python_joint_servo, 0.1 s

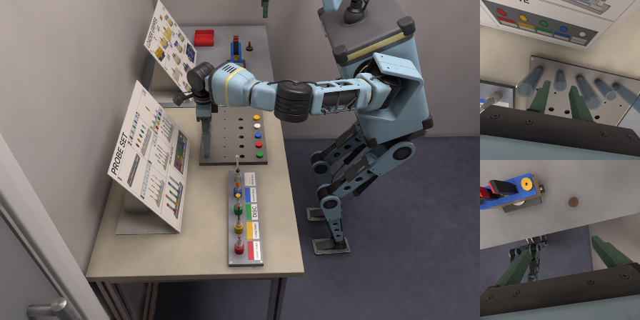R joints 24 110 19 113 115 -96 28, 380 -441 218, 0 0 -100, 0 -100 0, 110. L joints 130 30 -107 71 -75 84 -141, 618 228 89, 0 0 -100, 1 -100 0, 35. Torso joints 404. Base. Camera 516 1237 935, -1 -71 -70, -100 2 0
right.servo_j([0.418, 1.926, 0.331, 1.973, 2.005, -1.669, 0.494])
right.gripper.move(0.110)
left.servo_j([2.277, 0.532, -1.874, 1.244, -1.316, 1.466, -2.468])
left.gripper.move(0.035)
torso.move(0.404)
base.move(0.000, 0.000, 0.000)

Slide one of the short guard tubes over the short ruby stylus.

left.servo_j([2.268, 0.534, -1.875, 1.248, -1.321, 1.455, -2.467])
